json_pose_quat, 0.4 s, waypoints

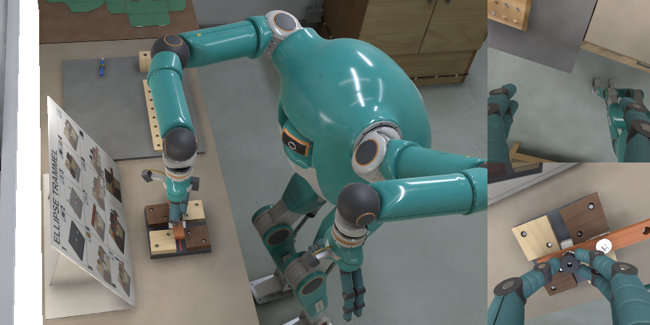R 506 77 73, 0 0 -100, -56 -83 0, 18, tips 0 -19 146, 12 15 147, -12 18 147. L 353 463 238, 0 0 -100, 0 -100 0, 126, tips 0 75 145, 12 -74 147, -12 -74 147. Base. Camera 929 986 1339, -37 -57 -73, -89 46 9
{"right": {"position": [0.506, 0.077, 0.073], "rotation": [0.001, 0.957, -0.291, 0.001], "gripper": 0.018, "thumb": [0.000, -0.019, 0.146], "index": [0.012, 0.015, 0.147], "middle": [-0.012, 0.018, 0.147]}, "left": {"position": [0.353, 0.463, 0.238], "rotation": [0.000, -1.000, 0.000, 0.000], "gripper": 0.126, "thumb": [0.000, 0.075, 0.145], "index": [0.012, -0.074, 0.147], "middle": [-0.012, -0.074, 0.147]}, "base": [0.000, 0.000, 0.000]}

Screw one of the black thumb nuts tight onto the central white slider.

{"right": {"position": [0.507, 0.076, 0.073], "rotation": [0.002, 0.901, -0.434, 0.001], "gripper": 0.002, "thumb": [0.000, -0.010, 0.143], "index": [0.012, 0.012, 0.145], "middle": [-0.012, 0.012, 0.145]}}
